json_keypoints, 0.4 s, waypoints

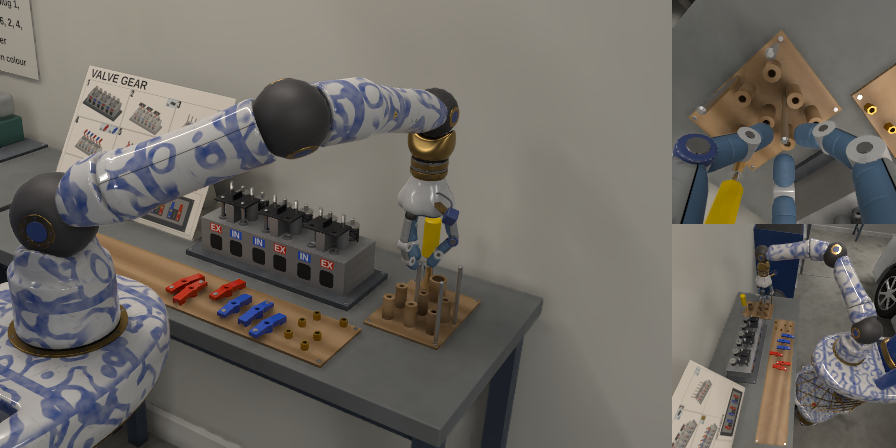R 527 -315 123, 0 0 -100, -34 94 0, 20, tips 0 -18 146, 15 9 147, -16 9 147. Base. Camera -567 -798 737, 78 46 -43, 52 -85 4
{"arm": {"points": [526.7, -315.3, 243.0, 533.3, -334.1, 123.0, 519.7, -296.4, 123.0], "thumb": [0.0, -18.2, 146.4], "index": [15.2, 9.1, 146.7], "middle": [-15.7, 9.1, 146.7]}, "base": [0.0, 0.0, 0.000]}

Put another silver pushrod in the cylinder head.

{"arm": {"points": [525.9, -314.5, 235.2, 532.7, -333.4, 115.1, 519.1, -295.6, 115.2], "thumb": [0.0, -18.9, 146.5], "index": [15.0, 8.6, 146.7], "middle": [-15.2, 9.0, 146.7]}, "base": [0.2, 0.0, 0.000]}
